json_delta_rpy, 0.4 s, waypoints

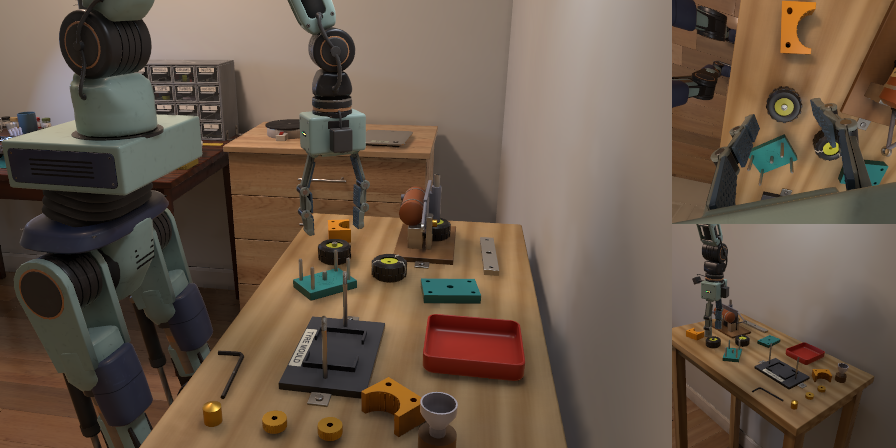R 398 41 75, 0 0 -100, 82 57 0, 76. Base. Camera 664 -919 430, -25 91 -34, 97 26 -1

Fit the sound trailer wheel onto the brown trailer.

{"arm": {"position": {"x": -0.1, "y": 0.8, "z": -34.9}, "rotation": {"roll": -0.1, "pitch": -0.2, "yaw": 0.1}}, "base": {"forward": -0.1, "left": 0.1, "turn_left": 0.0}}
